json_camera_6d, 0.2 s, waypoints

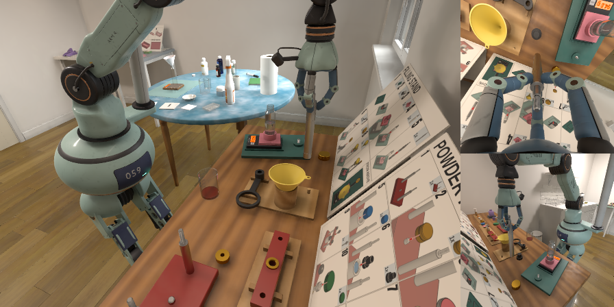R 203 -120 634, 6 85 53, 48 -49 73, 15, tips 0 -16 145, 13 8 145, -13 8 145. Base. Camera 463, -6 -85 -53
{"arm": {"position": [0.203, -0.120, 0.634], "rotation": [-0.873, -0.209, 0.441, 0.484, -0.490, 0.725], "gripper": 0.015, "thumb": [0.000, -0.016, 0.145], "index": [0.013, 0.008, 0.145], "middle": [-0.013, 0.008, 0.145]}, "base": [0.000, 0.000, 0.000]}

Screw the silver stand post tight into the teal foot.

{"arm": {"position": [0.203, -0.141, 0.668], "rotation": [-0.970, -0.071, 0.231, 0.233, -0.528, 0.817], "gripper": 0.001, "thumb": [0.000, 0.002, 0.135], "index": [-0.008, -0.005, 0.130], "middle": [0.008, -0.005, 0.129]}, "base": [0.000, 0.000, 0.000]}
